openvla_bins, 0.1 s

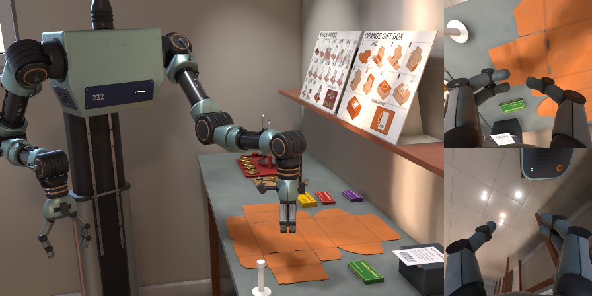R -426 274 1265, 13 98 15, 77 -19 61, 74, tips 0 -46 145, 12 45 147, -12 45 147. L 179 218 1234, 4 97 25, 17 -26 95, 23, tips 0 21 130, 12 -20 131, -12 -20 130. Base. Camera 645, -4 -97 -25

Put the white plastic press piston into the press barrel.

128 128 128 128 128 128 150 128 128 128 128 128 128 128 128 128 128 128 128 128 128 128 48 128 128 128 128 128 128 128 128 128 131 125 119
